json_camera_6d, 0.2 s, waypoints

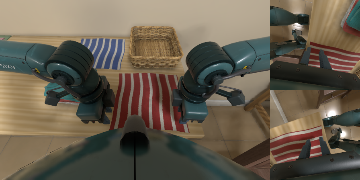R 147 78 396, 8 60 80, -9 80 -59, 29. L -86 77 388, 12 59 80, 3 -81 59, 28. Base. Head 0 52. Camera 424, 0 -62 -79
{"right": {"position": [0.147, 0.078, 0.396], "rotation": [0.992, 0.028, -0.120, -0.093, 0.803, -0.589], "gripper": 0.029}, "left": {"position": [-0.086, 0.077, 0.388], "rotation": [-0.993, 0.043, 0.111, 0.031, -0.807, 0.590], "gripper": 0.028}, "base": [0.000, 0.000, 0.000], "head": [-0.001, 0.906]}

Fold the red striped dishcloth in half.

{"right": {"position": [0.161, 0.101, 0.398], "rotation": [0.991, 0.043, -0.123, -0.107, 0.805, -0.584], "gripper": 0.029}, "left": {"position": [-0.072, 0.093, 0.401], "rotation": [-0.996, 0.040, 0.086, 0.018, -0.812, 0.583], "gripper": 0.028}, "base": [0.000, 0.000, 0.000], "head": [0.001, 0.906]}
